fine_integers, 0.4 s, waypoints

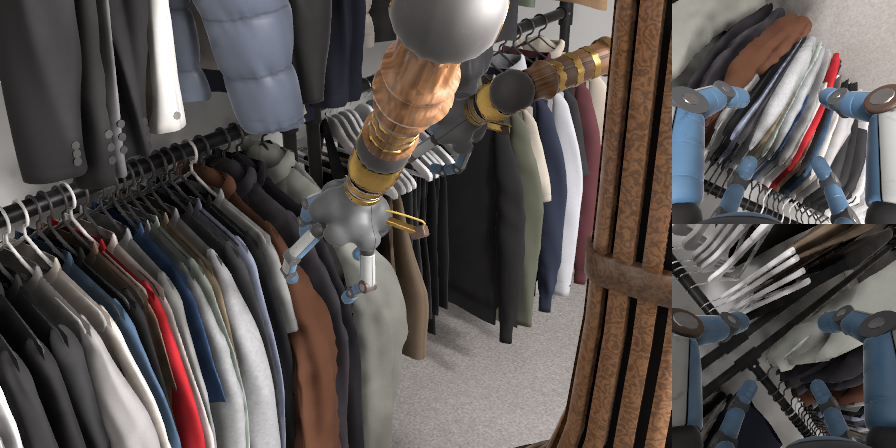R 475 -62 1029, 84 -7 -54, -7 97 -24, 113, tips 0 -67 179, 65 0 179, 0 65 179, -65 0 179. L 315 384 987, 51 -5 -86, -84 18 -51, 114, tips 0 67 179, 66 0 179, 0 -67 179, -67 0 179. Camera -543 1227 1636, 63 -64 -43, -73 -68 -5
47532,-6214,102937,-2188,21426,-2177,11281,0,-6718,17872,6541,1,17879,4,6523,17877,-6530,1,17876,31503,38424,98668,-17213,20947,-5232,11440,0,6736,17890,6641,-1,17915,-4,-6664,17921,-6737,3,17919

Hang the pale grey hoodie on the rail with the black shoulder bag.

52238,-1073,103045,-4870,20442,-3022,11804,0,-6874,17872,6834,1,17879,4,6860,17877,-6865,2,17876,32198,38318,98679,-13797,22647,-4851,9986,0,5941,17891,5860,-1,17918,-4,-5883,17924,-5956,3,17921
